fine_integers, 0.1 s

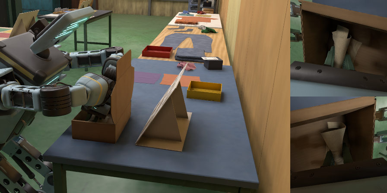R 392 -104 25, -32 1 -95, -95 2 32, 20. L 395 27 23, -31 1 -95, 95 -3 -31, 20. Base. Camera 813 -1401 662, -13 93 -34, 99 15 3
39201,-10406,2481,20265,-20730,-3392,1960,39485,2723,2279,-20783,-20179,3232,1980,0,0,0

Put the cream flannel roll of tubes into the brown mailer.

39394,-10405,2634,20294,-20750,-3344,995,39635,2717,2377,-20747,-20155,3194,1041,1,10,0
